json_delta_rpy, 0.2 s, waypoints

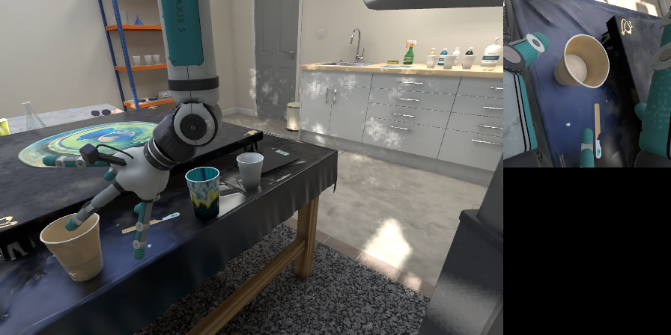R 545 -259 166, 78 -4 -63, -17 -97 -15, 136, tips 0 -76 147, 110 -36 132, 45 61 147, -45 61 147, -110 -36 131. Camera 271 168 433, -1 -90 -43, -100 2 -3

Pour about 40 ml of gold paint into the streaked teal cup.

{"arm": {"position": {"x": 15.0, "y": -0.3, "z": -10.0}, "rotation": {"roll": -0.4, "pitch": 0.2, "yaw": -0.4}, "grip": 0.81, "thumb": {"thumb_x": 0.0, "thumb_y": 7.2, "thumb_z": 0.5}, "index": {"index_x": 1.0, "index_y": -1.0, "index_z": -1.0}, "middle": {"middle_x": -2.5, "middle_y": -3.5, "middle_z": 0.5}, "ring": {"ring_x": 3.0, "ring_y": -3.5, "ring_z": 0.5}, "little": {"little_x": -1.0, "little_y": -1.0, "little_z": -1.0}}}
